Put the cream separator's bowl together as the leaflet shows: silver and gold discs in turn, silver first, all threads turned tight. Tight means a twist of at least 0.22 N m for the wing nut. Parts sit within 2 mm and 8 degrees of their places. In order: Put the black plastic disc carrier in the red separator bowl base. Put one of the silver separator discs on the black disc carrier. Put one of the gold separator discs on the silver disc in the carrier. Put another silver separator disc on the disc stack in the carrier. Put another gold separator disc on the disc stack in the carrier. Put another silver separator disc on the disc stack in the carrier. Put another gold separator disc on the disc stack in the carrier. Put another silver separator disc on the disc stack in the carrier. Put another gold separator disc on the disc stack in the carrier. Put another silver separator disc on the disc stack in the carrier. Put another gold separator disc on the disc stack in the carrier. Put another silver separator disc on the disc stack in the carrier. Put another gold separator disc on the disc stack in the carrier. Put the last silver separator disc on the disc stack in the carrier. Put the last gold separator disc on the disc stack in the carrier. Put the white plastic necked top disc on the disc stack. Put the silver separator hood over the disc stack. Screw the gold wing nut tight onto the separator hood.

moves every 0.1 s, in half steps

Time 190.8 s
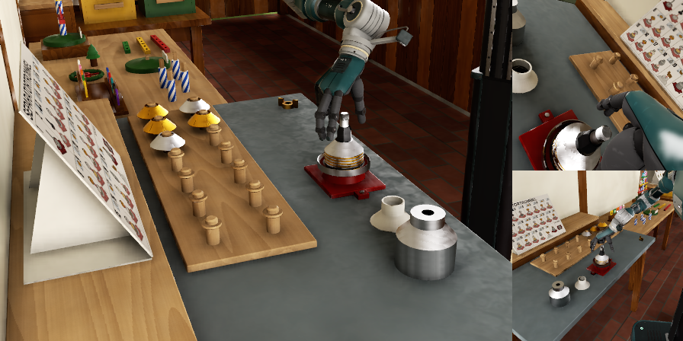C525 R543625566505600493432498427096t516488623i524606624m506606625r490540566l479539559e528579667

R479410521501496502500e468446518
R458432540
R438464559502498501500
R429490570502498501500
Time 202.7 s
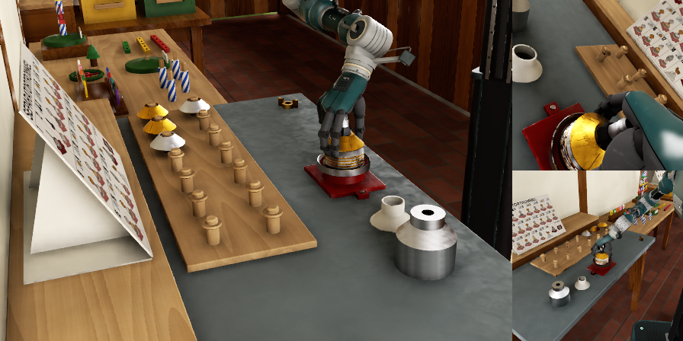C525 R544637565503600496432499427077t515502624i524593625m506594625r490540564l478539557e531582665

Rt500489500i500510500m500510500r500500501l500500501
Rt500488499i499508500m500511500r500500502l500500502
Ri499507499
Rl501500501
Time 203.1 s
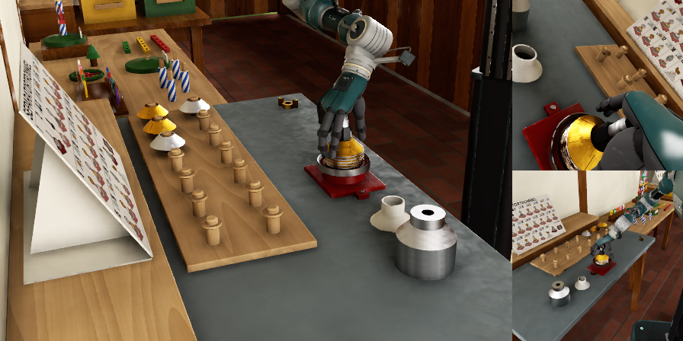C525 R544637565503600496432499427096t514489623i524603625m507605625r490540565l478539559e531582665

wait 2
Rt501500500
R502496499
R502486499
R502470499
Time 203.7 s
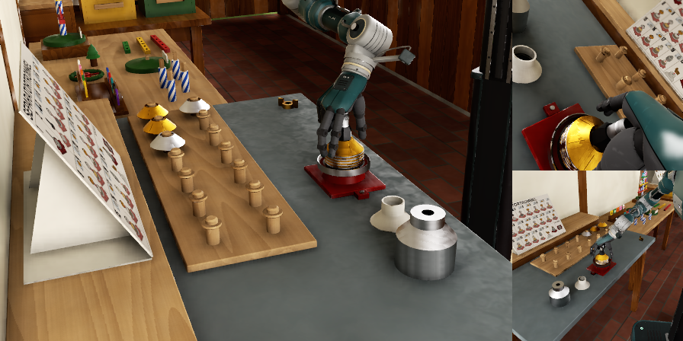C525 R544636565503600496432499427096t515488623i523604625m507606625r490540566l479539559e530582665

R504442499
R500418500501500502500
R483410507e470460503
R463418516
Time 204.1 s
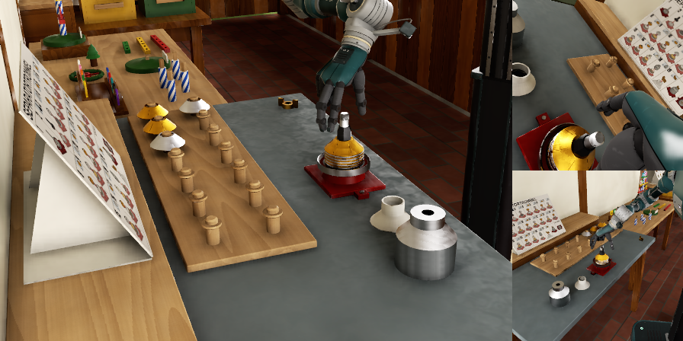C525 R543623566502600496432498426096t515488623i523604625m507606625r490540566l479539559e526577664

R435446526
R414478535501500502500
R405498539
R405506539
